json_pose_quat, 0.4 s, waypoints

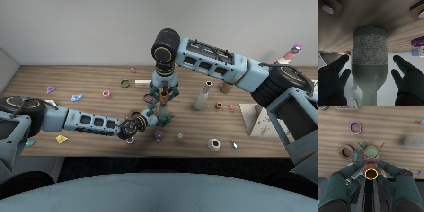R 435 -18 228, 0 0 -100, 2 -100 0, 30, tips 18 -23 131, 19 23 131, -19 23 131, -19 -24 131. L 438 -19 73, 60 -66 -44, 74 67 0, 96, tips 18 56 131, 19 -56 131, -19 -56 131, -19 57 131. Base. Head 0 60. Camera 120 1 683, 49 0 -87, 0 -100 0
{"right": {"position": [0.435, -0.018, 0.228], "rotation": [0.001, 1.000, 0.011, 0.001], "gripper": 0.030, "thumb": [0.018, -0.023, 0.131], "index": [0.019, 0.023, 0.131], "middle": [-0.019, 0.023, 0.131], "ring": [-0.019, -0.024, 0.131]}, "left": {"position": [0.438, -0.019, 0.073], "rotation": [0.484, 0.344, 0.776, -0.214], "gripper": 0.096, "thumb": [0.018, 0.056, 0.131], "index": [0.019, -0.056, 0.131], "middle": [-0.019, -0.056, 0.131], "ring": [-0.019, 0.057, 0.131]}, "base": [0.000, 0.000, 0.000], "head": [0.001, 1.050]}

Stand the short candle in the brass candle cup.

{"right": {"position": [0.434, -0.018, 0.262], "thumb": [0.019, -0.024, 0.132], "ring": [-0.019, -0.024, 0.132]}, "left": {"position": [0.438, -0.019, 0.075], "index": [0.019, -0.057, 0.131]}, "head": [0.001, 1.049]}
